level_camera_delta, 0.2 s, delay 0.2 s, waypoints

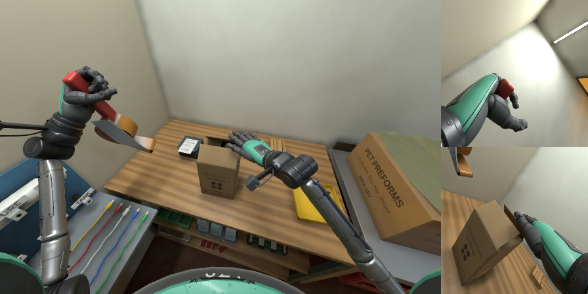R 80 397 347, -18 92 36, -40 -40 82, 30, tips 56 104 74, 27 144 97, 4 154 102, -18 145 98, -40 123 85. L -269 114 368, 91 -34 23, 38 50 -78, 21, tips 14 1 124, 19 -32 105, 6 -38 66, -10 -33 64, -20 -32 62. Base. Head 1 43. Camera 651, 0 69 73, 100 0 0

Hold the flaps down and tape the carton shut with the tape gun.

R501500500500500500501t500500500m501500500r500500499l500500500 L560540550495501519501t500500500i500500499m500497497r500500499l501499498 B500500500 E501499
